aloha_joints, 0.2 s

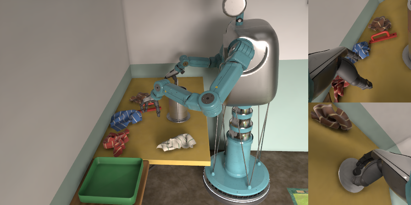R joints 17 28 -20 104 13 -70 28, 498 -261 27, 0 0 -100, 100 -4 0, 39, tips 15 20 124, 24 74 125, 6 74 125. L joints 42 52 -43 103 53 -59 13, 520 268 112, -1 0 -100, -91 42 1, 84, tips 15 2 124, 24 -96 127, 6 -98 125. Torso joints 329. Base. Camera 175 1464 865, 23 -84 -48, -97 -22 -8
[0.728, 0.914, -0.757, 1.794, 0.921, -1.035, 0.230, 0.88, 0.015, 0.002, 0.124, 0.024, -0.096, 0.127, 0.006, -0.098, 0.125, 0.293, 0.485, -0.352, 1.807, 0.232, -1.215, 0.490, 0.40, 0.015, 0.020, 0.124, 0.024, 0.074, 0.125, 0.006, 0.074, 0.125, 0.329, 0.000, 0.000, 0.000]

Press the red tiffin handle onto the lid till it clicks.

[0.816, 0.815, -0.797, 1.686, 0.992, -1.043, 0.061, 0.79, 0.015, -0.003, 0.124, 0.024, -0.092, 0.125, 0.006, -0.093, 0.125, 0.292, 0.486, -0.351, 1.808, 0.233, -1.215, 0.490, 0.34, 0.015, 0.023, 0.124, 0.024, 0.070, 0.125, 0.006, 0.070, 0.125, 0.329, 0.000, 0.000, 0.000]
